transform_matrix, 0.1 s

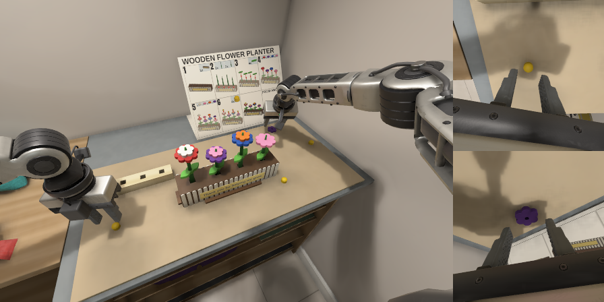R 664 -334 863, 42 -10 -90, 23 97 0, 52. L 371 211 885, 0 0 -100, -9 -100 0, 34. Base. Head -13 44. Camera 120 -18 1286, 70 -16 -69, -22 -98 0
right matrix: -0.876 0.234 0.422 0.664 0.210 0.972 -0.101 -0.334 -0.434 0.000 -0.901 0.863; gripper: 0.052
left matrix: 0.996 -0.094 -0.002 0.371 -0.094 -0.996 0.001 0.211 -0.002 -0.001 -1.000 0.885; gripper: 0.034
base: 0.000 0.000 0.000
head: -0.221 0.767

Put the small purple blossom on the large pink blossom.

right matrix: -0.875 0.233 0.423 0.664 0.210 0.972 -0.102 -0.334 -0.435 0.000 -0.900 0.848
left matrix: 0.996 -0.094 -0.002 0.371 -0.094 -0.996 0.001 0.211 -0.002 0.000 -1.000 0.885
head: -0.222 0.766
